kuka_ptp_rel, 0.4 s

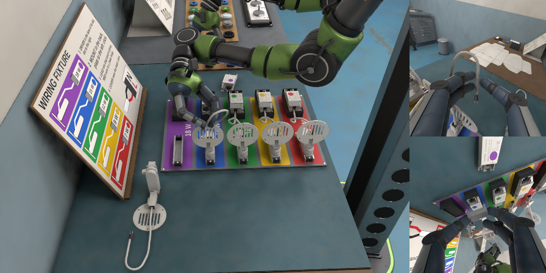R joints 6 -2 101 -146 69 9, 485 -124 138, -14 63 -76, -98 3 20, 22, tips 0 -20 145, 12 24 147, -12 15 145. L joints -23 14 72 104 107 26, 442 252 196, -56 75 -36, 77 63 10, 7, tips 0 13 145, 12 -12 146, -12 -12 146. Torso joints 743. Base. Camera 339 898 764, 12 -72 -69, -99 -14 -3

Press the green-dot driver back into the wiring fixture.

R: GRIP(7.4)
L: PTP_REL {A1 0.01, A2 0.26, A3 -0.64, A4 0.12, A5 -0.10, A6 0.39}
L: GRIP(13.6)
L: SET_thumb({thumb_x 0.0, thumb_y -0.5, thumb_z -0.2})
L: SET_middle({middle_x 0.0, middle_y 0.8, middle_z -0.2})
